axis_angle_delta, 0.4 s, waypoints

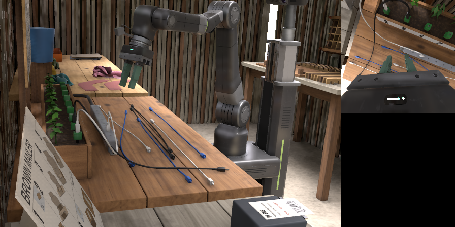R 583 279 1037, 31 17 -94, 45 -89 -1, 36. Base. Camera 843 1543 1275, -30 -92 -25, -95 30 5

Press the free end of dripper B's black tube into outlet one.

position: -12.1 6.2 0.0; rotation: -0.27 0.79 -0.55 27.9
base: 0.0 0.0 0.0
